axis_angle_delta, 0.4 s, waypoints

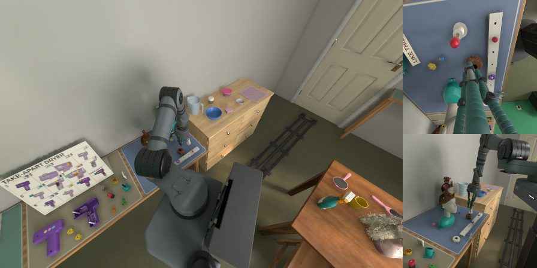R 346 -383 97, 11 5 -99, -98 -15 -12, 17. Base. Camera -31 101 978, 24 -57 -79, -92 -39 0

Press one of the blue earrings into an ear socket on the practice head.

position: 10.8 2.2 5.7; rotation: 0.23 -0.70 -0.68 8.5; gripper: 0.0
base: 0.0 0.0 0.0
